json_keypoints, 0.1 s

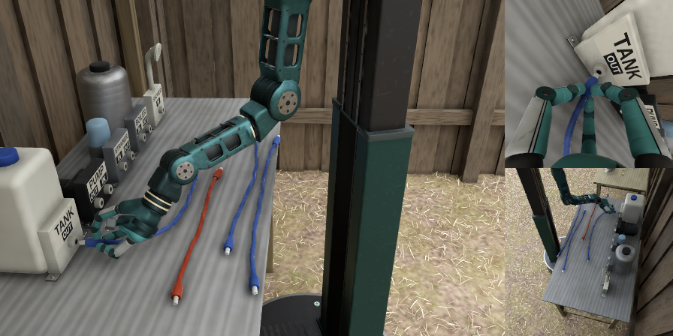R 524 105 49, 78 -29 -56, -5 -91 41, 13, tips 0 -15 150, 11 6 149, -14 8 151. Base. Camera 343 983 686, -15 -86 -49, -98 19 -3
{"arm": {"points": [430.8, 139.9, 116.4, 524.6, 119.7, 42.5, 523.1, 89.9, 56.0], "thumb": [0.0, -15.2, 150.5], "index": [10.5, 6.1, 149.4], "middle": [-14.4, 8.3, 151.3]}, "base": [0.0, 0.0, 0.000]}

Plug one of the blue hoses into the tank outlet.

{"arm": {"points": [442.8, 140.3, 117.2, 535.4, 111.2, 46.0, 534.0, 93.0, 54.4], "thumb": [-1.0, -5.4, 145.6], "index": [7.4, 4.0, 148.4], "middle": [-4.5, -2.6, 144.4]}}
